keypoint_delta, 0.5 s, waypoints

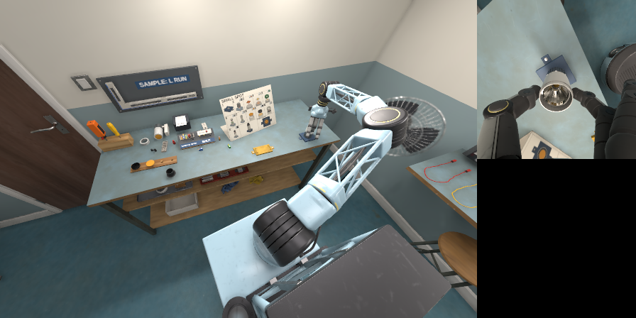R 522 748 880, 1 100 1, -28 1 -96, 53, tips 0 -40 176, 30 121 160, 0 37 178, -30 121 160. Base. Camera 857, 0 79 62, 100 0 0

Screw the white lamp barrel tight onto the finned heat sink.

R500501501526500463474500536t500513497i500485511m500483496r500485511 B500500500
